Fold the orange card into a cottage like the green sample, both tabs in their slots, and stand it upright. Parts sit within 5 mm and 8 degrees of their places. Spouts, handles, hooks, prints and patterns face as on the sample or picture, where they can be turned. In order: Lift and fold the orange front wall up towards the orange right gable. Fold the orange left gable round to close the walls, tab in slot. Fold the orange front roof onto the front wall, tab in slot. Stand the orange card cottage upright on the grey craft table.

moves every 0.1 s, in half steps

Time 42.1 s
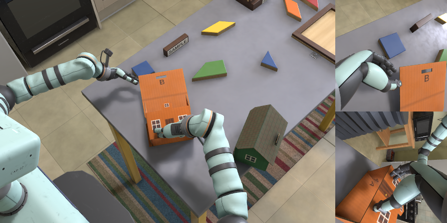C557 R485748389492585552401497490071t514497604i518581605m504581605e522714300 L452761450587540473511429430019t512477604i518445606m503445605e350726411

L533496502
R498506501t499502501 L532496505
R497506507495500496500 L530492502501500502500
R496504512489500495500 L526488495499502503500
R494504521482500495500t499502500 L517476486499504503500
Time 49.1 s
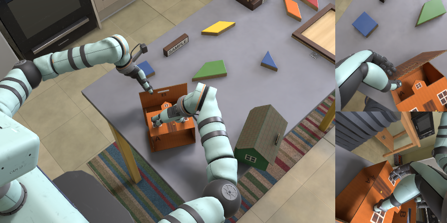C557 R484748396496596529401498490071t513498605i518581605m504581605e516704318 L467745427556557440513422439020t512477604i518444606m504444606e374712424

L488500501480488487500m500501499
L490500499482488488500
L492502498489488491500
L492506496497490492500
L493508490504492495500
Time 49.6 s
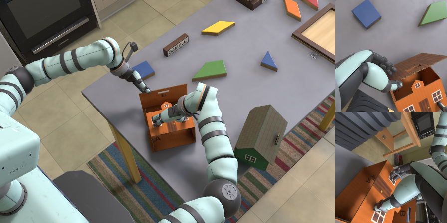C557 R484748397496596529401499490070t513498605i518581605m504581605e516704318 L465746427567545441511415448022t513479605i518444606m504444605e367716421

Rt500500499 L497506488508492497500
L501502483513496498500t500497500m499502500
Rt500499500i500492502 L503498479520498501500
L505496478522500505500t499497499
L506496477523500506500t499497499
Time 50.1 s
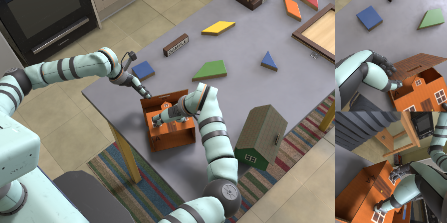C557 R484748397495596529401498490071t512497604i517581606m504581605e516704318 L465747423569554451513425435021t513478605i518444606m503444605e365717420

Rt501500500 L505496475523500506500t499497499
L505496475522500505500t500496499
L504498481519500504500
Ri501492501 L503498486514500503500
L502498492
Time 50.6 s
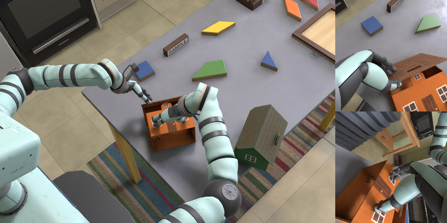C557 R484748397495596529401498490071t513497604i517581606m504581605e516704318 L466747418567564462516438423020t513477604i518444606m503444605e368717421

hold
Rt501501500i501492500
hold
hold
R502508499 L502498496503500501500m501502499
L503500493t500496499
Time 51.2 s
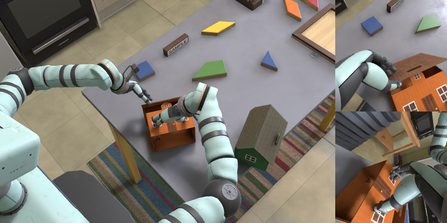C557 R484748397495596529401498490071t513497604i518581605m504581605e516704318 L466747418566565463516439423020t513477604i518444606m503444605e368717421

L502500492
L501498490
R504508499t500502501i500492502 L502498489503500501500
L502496489
L502496489m499502500
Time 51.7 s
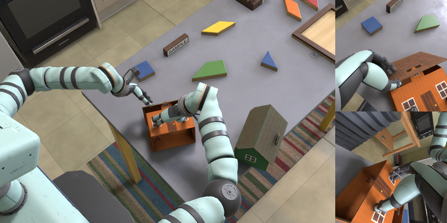C557 R484748397495596529401498490070t513498605i518581605m504581605e516704318 L467747416566566464516440421018t513476604i518444606m504444605e369717421

L503498491t499498500
Rt501501500i501491501 L503498491t499499500
L503496491t500502501
R504508499 L503496491503500501500
L503496491
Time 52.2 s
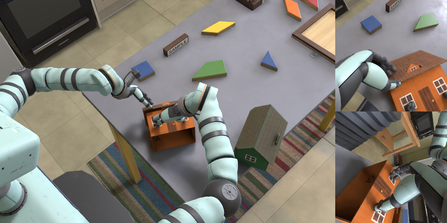C557 R485748397495596529401498490070t513498605i518581605m504581605e516704318 L467746413566566464516441421018t512476604i518444606m503446605e370717421

Lt500501500m500499500
Rt501500500 L502498496t500501500
Ri501490501 L501498497
R503508501
Lm500499501
hold
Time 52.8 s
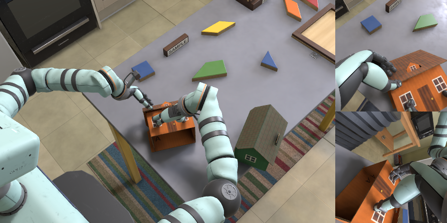C557 R485748397496596529401498490070t513498605i518581605m504581605e516704318 L467746413566566464516441421019t512477605i518444606m503445605e371718421

hold
L502498496m500499500
Ri500490501 L504498492
L504498488
Ri500489501 L504498488
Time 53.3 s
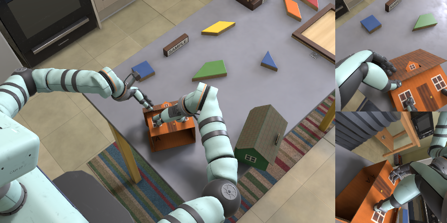C557 R485748397495596529401498490071t513498605i518581605m504581605e516704318 L467746411566566465516441421020t512477605i518444606m503444605e371718421

R504508499 L505500489
L503502491
hold
Rt500500499 L503500493
L502498496498500501500
